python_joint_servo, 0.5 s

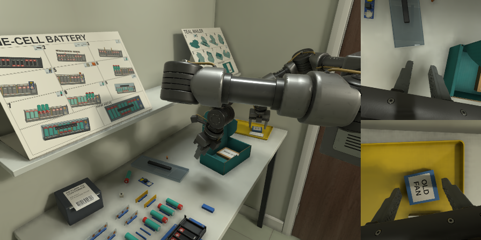R joints 89 27 -124 82 -67 -17 29, 592 -356 36, 19 -35 -92, -87 -49 0, 75. L joints 95 36 -113 122 -68 -31 -6, 514 241 125, 41 1 -91, 2 -100 0, 30. Torso joints 771. Base. Camera -10 840 613, 67 -63 -39, -68 -73 0
right.servo_j([1.553, 0.464, -2.169, 1.438, -1.168, -0.302, 0.513])
right.gripper.move(0.075)
left.servo_j([1.659, 0.627, -1.976, 2.124, -1.187, -0.538, -0.103])
left.gripper.move(0.030)
torso.move(0.771)
base.move(0.000, 0.000, 0.000)

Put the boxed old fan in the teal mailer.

right.servo_j([1.527, 0.446, -2.202, 1.406, -1.120, -0.305, 0.507])
left.servo_j([1.655, 0.628, -1.977, 2.122, -1.184, -0.541, -0.107])
torso.move(0.773)
